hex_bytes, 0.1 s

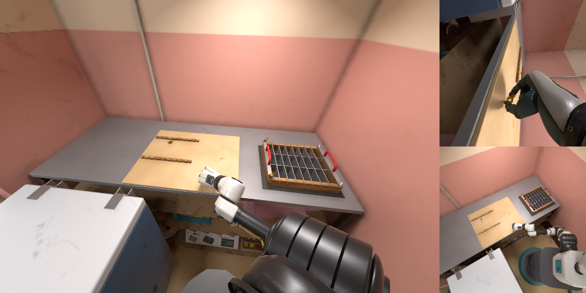R -37 598 483, 7 71 70, -96 -15 24, 6, tips 15 30 124, 16 59 125, 6 44 68, -10 41 60, -21 40 54. Base. Head -45 38. Camera 630, 1 63 77, 100 -2 0

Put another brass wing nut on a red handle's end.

7F68038018338DE83FFFF7EE8117FF7FA7EA803800800800800800800800800800800800800800800
